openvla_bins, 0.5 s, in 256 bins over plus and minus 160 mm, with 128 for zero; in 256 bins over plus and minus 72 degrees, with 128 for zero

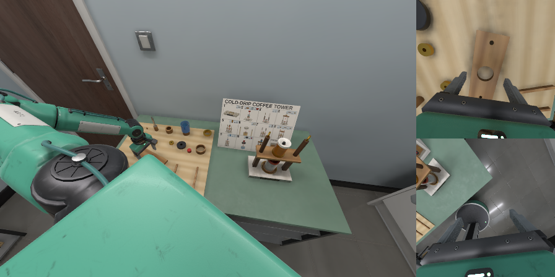R 514 162 292, 0 66 75, 78 47 -41, 110. L -342 89 819, 2 66 75, -49 66 -57, 88. Base. Head 38 49. Camera 1475, 0 -66 -76

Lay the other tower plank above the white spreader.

128 128 128 128 128 128 255 128 144 148 128 128 129 204 128 128 128 128 128
